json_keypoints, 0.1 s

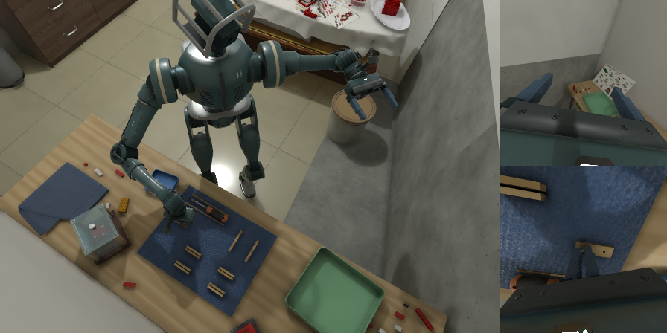R 480 -261 36, 0 0 -100, -39 -92 0, 8. L 441 451 523, 98 16 -13, 16 -99 1, 110. Base. Camera 965 -102 1308, -47 12 -88, 23 97 1
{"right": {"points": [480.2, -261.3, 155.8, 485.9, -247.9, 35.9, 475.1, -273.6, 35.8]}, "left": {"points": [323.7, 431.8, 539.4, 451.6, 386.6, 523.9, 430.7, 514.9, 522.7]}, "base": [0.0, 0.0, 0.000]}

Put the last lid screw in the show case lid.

{"right": {"points": [480.4, -261.7, 176.7, 484.5, -251.9, 56.8, 476.8, -270.4, 56.7]}, "left": {"points": [323.6, 431.9, 539.4, 451.5, 386.7, 523.9, 430.6, 515.0, 522.7]}, "base": [0.1, 0.3, 0.000]}
